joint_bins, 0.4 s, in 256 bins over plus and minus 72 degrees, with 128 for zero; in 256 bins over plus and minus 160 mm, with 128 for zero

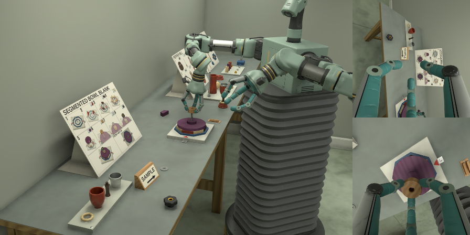R joints 94 33 -99 115 -131 105 58, 464 -141 132, 13 -9 -99, -98 13 -14, 37, tips 0 -26 146, 24 13 146, -23 14 146. L joints 103 79 -84 129 -136 74 36, 524 351 341, 81 -11 -57, 58 6 81, 45, tips 0 30 146, 26 -16 147, -26 -16 147. Torso joints 360. Base. Camera 1123 1477 778, -31 -88 -37, -94 33 1

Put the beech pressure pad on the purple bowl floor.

126 128 127 128 127 127 129 40 128 128 128 128 128 128 128 128 128 128 128 128 128 128 128 128 81 128 128 128 128 128 128 128 128 128 128 128 128 128
